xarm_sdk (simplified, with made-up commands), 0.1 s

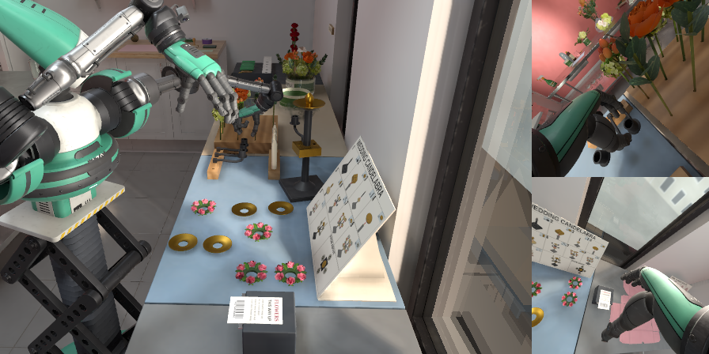R 452 -40 469, -1 0 -100, 100 0 -1, 96, tips 15 -12 123, 21 106 124, 4 106 125, -13 107 122, -28 104 102. L 234 701 120, -10 -1 -99, 99 5 -10, 38, tips 14 -20 125, 23 -74 126, 6 -73 125, -10 -40 66, -22 -39 60. Base. Camera 835 -762 743, -30 84 -46, 94 34 1
right.set_servo_cartesian([451.6, -39.9, 469.4, -179.6, 0.1, 90.0])
right.set_gripper_position(850)
right.move_thumb(14.9, -12.0, 123.1)
right.move_index(21.1, 105.6, 124.2)
right.move_middle(3.9, 106.3, 125.3)
right.move_ring(-12.6, 106.7, 121.6)
right.move_little(-28.2, 104.4, 102.2)
left.set_servo_cartesian([233.7, 700.6, 120.5, -174.0, 0.2, 92.8])
left.set_gripper_position(338)
left.move_thumb(14.4, -20.2, 124.8)
left.move_index(23.4, -73.6, 125.7)
left.move_middle(6.0, -73.2, 125.2)
left.move_ring(-10.1, -39.8, 65.9)
left.move_little(-21.6, -38.9, 59.6)
base.move(0.0, 0.0, 0.0)

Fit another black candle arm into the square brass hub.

right.set_servo_cartesian([451.5, -40.2, 469.3, -179.6, 0.1, 90.0])
left.set_servo_cartesian([226.0, 698.1, 98.0, -174.0, 0.2, 92.7])
left.set_gripper_position(334)
left.move_thumb(14.5, -20.2, 124.8)
left.move_index(23.1, -73.6, 125.4)
left.move_middle(5.8, -73.5, 125.3)
left.move_ring(-10.2, -39.8, 65.8)
left.move_little(-21.7, -38.8, 59.4)
